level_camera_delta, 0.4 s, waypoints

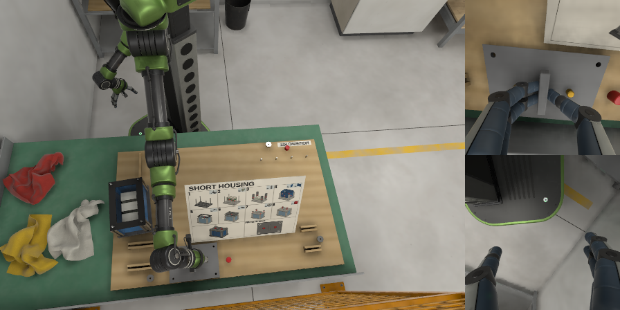R -545 1527 1043, 0 100 0, -76 0 -65, 126, tips 0 -75 146, 12 74 147, -12 74 147. L -69 1194 93, 0 100 0, 99 0 11, 8, tips 0 13 144, 12 -11 146, -12 -11 146. Base. Camera 2075, 6 91 41, 100 -7 0

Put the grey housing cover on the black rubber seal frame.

R500500501t500500500i500500500m500500500 L473411519501523501492t500473484i500522489m500524488 B500500500
